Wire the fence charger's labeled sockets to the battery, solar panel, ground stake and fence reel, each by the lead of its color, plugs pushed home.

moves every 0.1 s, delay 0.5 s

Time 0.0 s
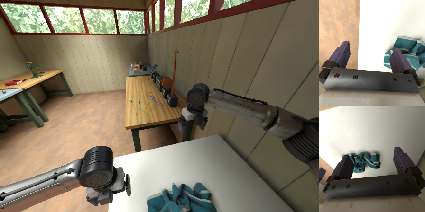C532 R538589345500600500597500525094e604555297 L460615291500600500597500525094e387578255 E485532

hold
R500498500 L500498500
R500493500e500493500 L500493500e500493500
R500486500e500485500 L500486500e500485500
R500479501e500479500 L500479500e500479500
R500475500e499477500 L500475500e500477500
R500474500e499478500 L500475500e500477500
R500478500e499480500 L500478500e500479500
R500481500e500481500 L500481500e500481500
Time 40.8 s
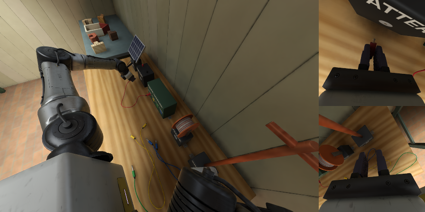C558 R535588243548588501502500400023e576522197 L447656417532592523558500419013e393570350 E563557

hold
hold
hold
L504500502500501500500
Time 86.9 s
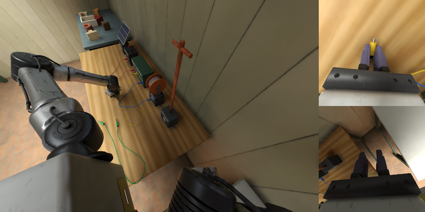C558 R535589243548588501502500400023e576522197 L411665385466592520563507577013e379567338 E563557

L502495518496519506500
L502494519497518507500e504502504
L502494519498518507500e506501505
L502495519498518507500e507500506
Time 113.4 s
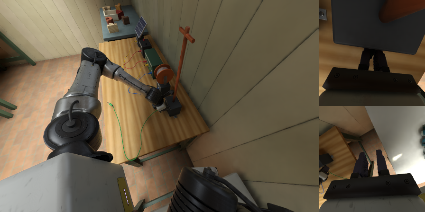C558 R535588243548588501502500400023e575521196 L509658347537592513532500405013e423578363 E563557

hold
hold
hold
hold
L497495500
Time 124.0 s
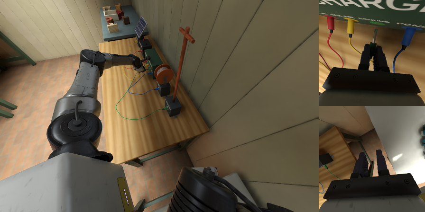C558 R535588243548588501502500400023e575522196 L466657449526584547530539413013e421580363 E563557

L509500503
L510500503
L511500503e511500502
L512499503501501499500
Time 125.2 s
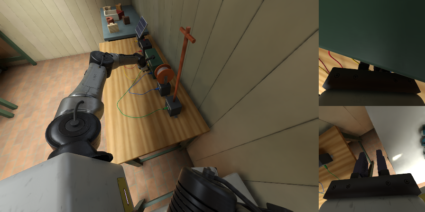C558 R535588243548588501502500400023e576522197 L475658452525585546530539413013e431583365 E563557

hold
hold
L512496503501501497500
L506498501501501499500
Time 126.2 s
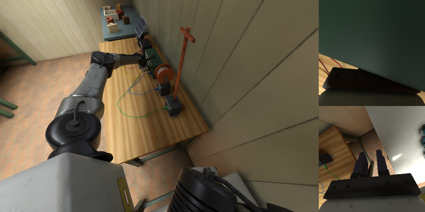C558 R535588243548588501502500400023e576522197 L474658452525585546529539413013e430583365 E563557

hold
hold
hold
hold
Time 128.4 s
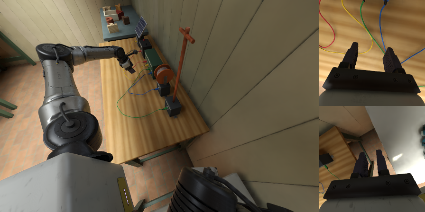C558 R535588243548588501502500400023e576522196 L446639429532591526532515406060e394567351 E563557

hold
hold
hold
hold
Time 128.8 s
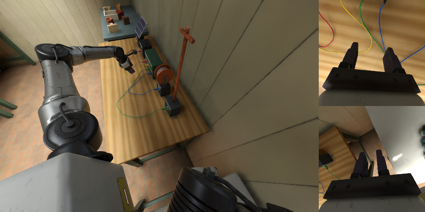C558 R535588243548588501502500400023e576522196 L446639429532591525532515406060e394567351 E563557

hold
hold
hold
hold
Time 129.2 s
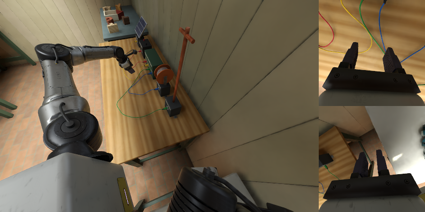C558 R535588243548588501502500400023e576522196 L446639429532591525532515406060e394567351 E563557

done
